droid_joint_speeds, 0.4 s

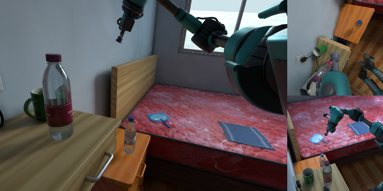R joints 139 74 -81 94 -99 97 79, 467 -373 1067, 43 -14 -89, -80 -51 -31, 40. Torso joints 368. Camera 238 150 1074, 22 -92 -33, -96 -26 9

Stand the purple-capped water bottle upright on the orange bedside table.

[0.04, -0.50, 0.04, -0.02, 0.14, -0.02, 0.54, 0.00, -0.003]
